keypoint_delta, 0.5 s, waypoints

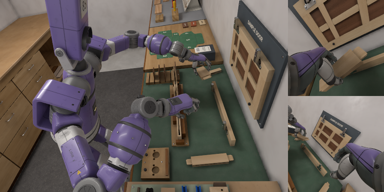R 63 582 514, 32 93 18, 86 -37 35, 38, tips 15 20 124, 24 73 126, 6 73 125, -10 40 66. L 221 739 959, 20 97 -10, -98 19 -10, 50, tips 15 -13 124, 24 -77 125, 6 -78 125, -10 -42 57. Base. Camera 908, -13 67 73, 98 19 0

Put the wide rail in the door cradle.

R499501499498500500505495503t500500500m500500500r500500500 L450430423590469433547457465t502470494i499515497m499515496r500499499 B500500500
